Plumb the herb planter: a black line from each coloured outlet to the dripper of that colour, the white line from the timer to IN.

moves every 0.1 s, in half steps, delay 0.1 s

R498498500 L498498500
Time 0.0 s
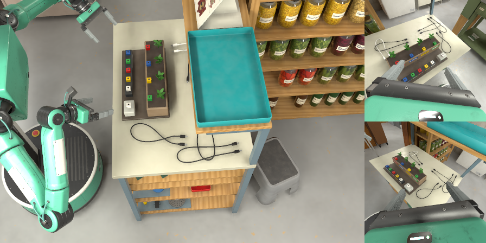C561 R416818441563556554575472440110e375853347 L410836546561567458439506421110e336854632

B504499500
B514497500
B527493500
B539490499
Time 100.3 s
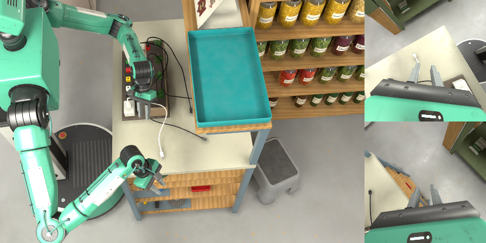C561 R470865374542588479455500411028e377846333 L453872455499586449414526544029e419852565

L546574438512444526500e505516414
L544578440511448522500e501514415
L539578443507454517500e494514420
L525564459505470509500e491512442
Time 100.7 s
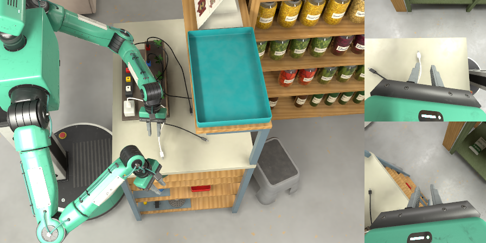C561 R470865374542588479455500411028e377846333 L461886443500589455401506512029e420855547

L512546478
L503524494
hold
hold
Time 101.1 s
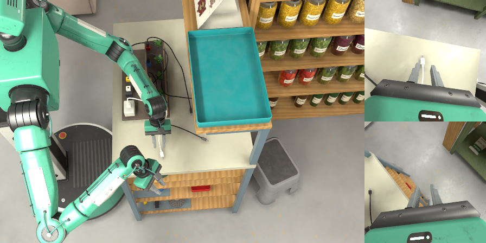C561 R470865374542588479455500411028e377846333 L466899435502591458400499494029e419858539

hold
L503516494498486500500
L508534487500474500500
L508552487500472500500
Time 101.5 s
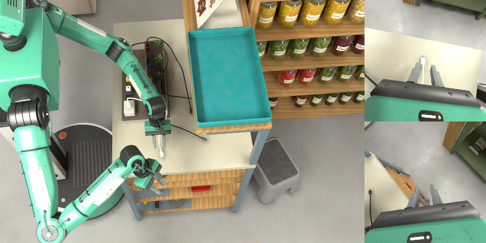C561 R470865374542588479455500411028e377846333 L467900435503591458400500491029e418858538

L506558489500478500500
L501550496e488514488
L500526500498496498500e497504495
L499510504
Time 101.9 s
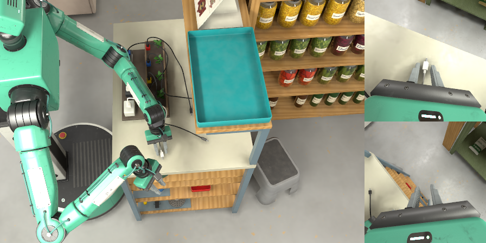C561 R470865374542588479455500411028e377846333 L468911433509591459403499476029e414863534

hold
hold
hold
hold
hold
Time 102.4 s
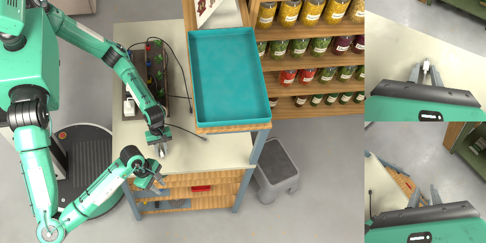C561 R470865374542588479455500411028e377846333 L468913433510590459403500475029e414863535

L500496500
hold
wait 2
L498502502
L498506502
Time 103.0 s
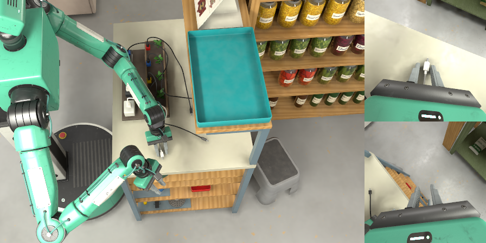C561 R470865374542588479455500411028e377846333 L469913433510590459403500475029e414863535

hold
hold
hold
L498500502500500500485
L498498502500500502471
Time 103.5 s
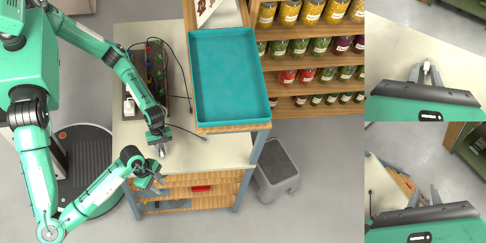C561 R470865375542588479455500411028e377846333 L469913433511590459403500475029e414863535

L498496502
L498496502500500500500
hold
hold
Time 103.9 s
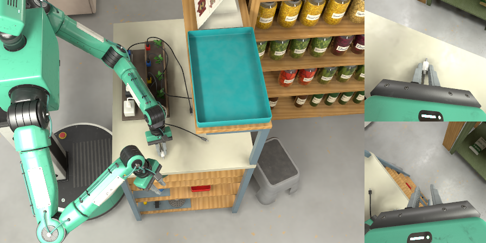C561 R470865374542588479455500411028e377846333 L469913433510590459403500475016e414863535

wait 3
L498496502
L498484502
L498470502
L498458502
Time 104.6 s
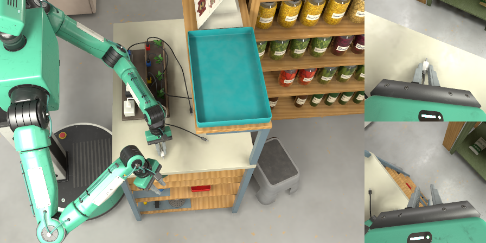C561 R470865374542588479455500411028e377846333 L468911433510590459403500475015e414863535

L498456502
L498470502
L498486502
hold
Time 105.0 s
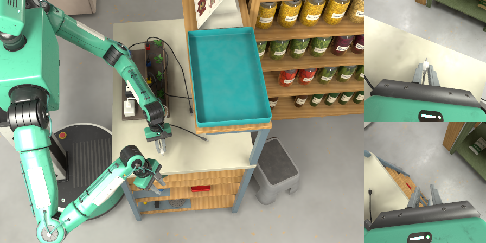C561 R470865374542588479455500411028e377846333 L468904433510590459403500475015e416861535

hold
hold
hold
hold
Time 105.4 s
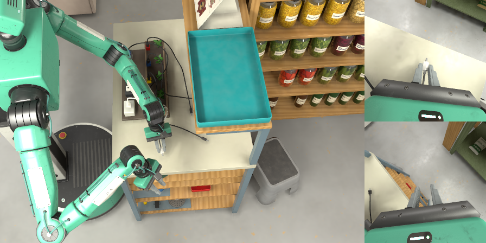C561 R470865374542588479455500411028e377846333 L468904433510590459403500475015e416861536

hold
L498482502
L495462503500502498500e513486506
L486434512495514491500e516484529
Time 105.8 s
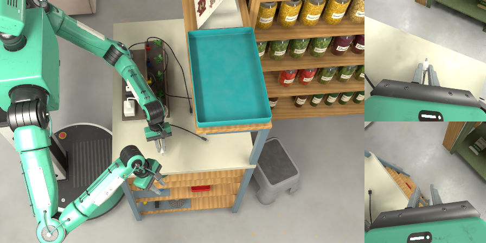C561 R470865374542588479455500411028e377846333 L468902433511590459403500475015e416861536

L472418522489526482500e510490554
L461414532482536471500e498498577
L449422541480542462500e490502590
L444434546480546458500
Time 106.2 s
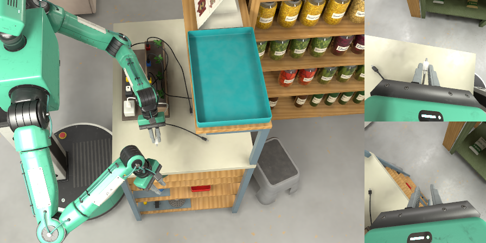C561 R470865375542588479455500411028e377846333 L463886438516584448401515495015e418859547

L446442550483544455500
L447450553485542451500
L449458555488540448500
L451464557492538444500e467486598
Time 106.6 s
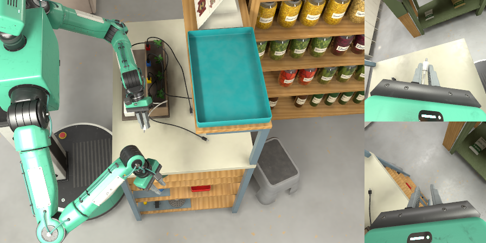C561 R470865374542588479455500411028e377846333 L452874448523571433415548521015e412859568

L450466559495534441500e465480596
L452468559499532439500
L454474560505530440500
L456478562510528439500
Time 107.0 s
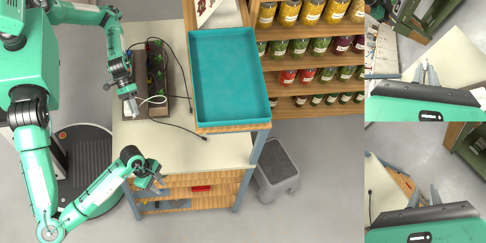C561 R470865375542588479455500411028e377846333 L442867460533557425451578538015e405856588

L458480562514526437500e458468576
L462484565518524438500e456464574
L465488567520522438500e454462572
L469496570524520439500e448462571
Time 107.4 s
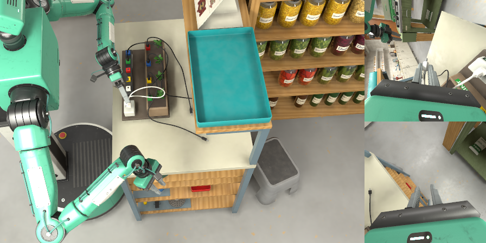C561 R470865374542588479455500411028e377846333 L434864474543549424498585553015e395850604

L473502571528518440500e445460566
L476508573530518440500e440458563
L482514574532518440500
L488520577533518442500
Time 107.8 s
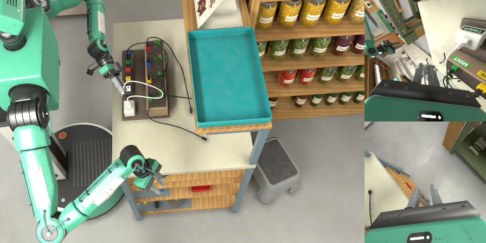C561 R470865375542588479455500411028e377846333 L429864487552543426535568565015e383842618

L492526578535516445500
L494536578537514447500
L496544576536514449500
L497558570529512458500e432484524
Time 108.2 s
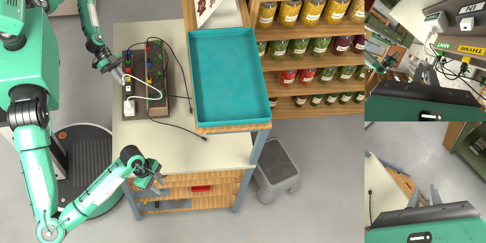C561 R470865375542588479455500411028e377846333 L427871505560539431567523571015e368834629

L497568560521508469500e437500513
L496562536513504482500
L496544516
L498522502
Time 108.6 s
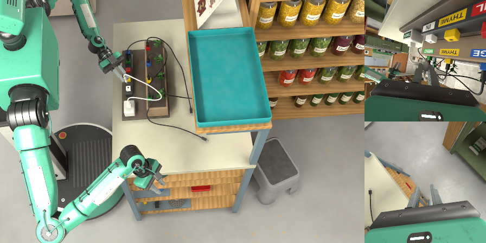C561 R470865375542588479455500411028e377846333 L427884515563537432573499568015e355833632

hold
hold
R498498500 L498498500
hold
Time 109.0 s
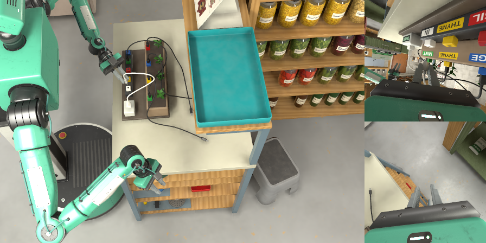C561 R470865375542588479455500411028e377846333 L427886515564537432573500568015e354835631

hold
hold
hold
L504514499500500502500
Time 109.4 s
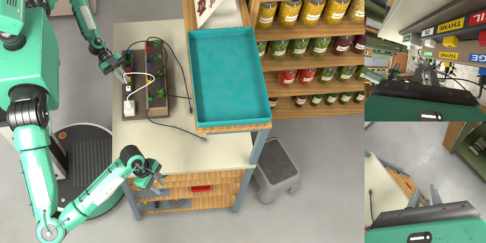C561 R470865375542588479455500411028e377846333 L427886515564537432573500569015e354835631

L507528497502500502500
L504530499
L500524500
L498518500
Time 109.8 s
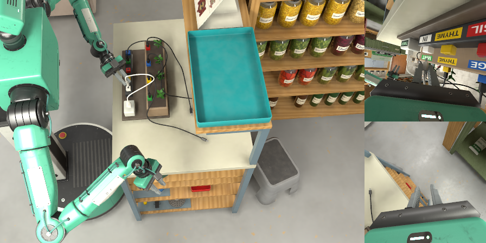C561 R470865375542588479455500411028e377846333 L428891515563538433573500568015e355838630

L498514502
L498512502
L498512500
L498510500
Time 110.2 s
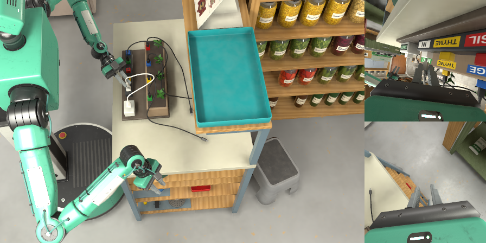C561 R470865375542588479455500411028e377846333 L428894515563538432573500568015e353840629

L498510500502500502500
hold
hold
L500518500503500505500
